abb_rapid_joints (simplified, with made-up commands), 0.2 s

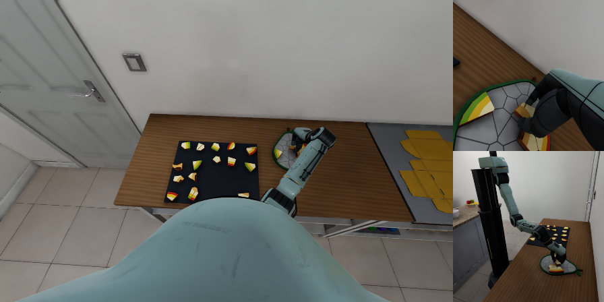R joints 36 31 71 22 -72 -38, 673 -324 895, 0 0 -100, 100 1 0, 16, tips 20 31 149, 20 80 150, 8 54 76, -14 52 67. Torso joints 707. Base. Camera 100 5 1675, 55 4 -83, 7 -100 0
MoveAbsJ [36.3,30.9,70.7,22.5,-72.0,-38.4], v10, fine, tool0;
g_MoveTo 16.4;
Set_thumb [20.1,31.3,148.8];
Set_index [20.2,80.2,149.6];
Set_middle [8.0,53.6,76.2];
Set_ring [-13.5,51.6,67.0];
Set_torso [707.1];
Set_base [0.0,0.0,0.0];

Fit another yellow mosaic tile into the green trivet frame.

MoveAbsJ [36.4,31.1,69.7,22.6,-71.2,-38.9], v30, fine, tool0;
g_MoveTo 1.4;
Set_thumb [21.5,43.8,146.2];
Set_index [22.3,68.0,146.9];
Set_middle [8.0,53.6,76.1];
Set_ring [-13.5,51.7,66.9];
Set_base [-0.1,0.0,0.0];
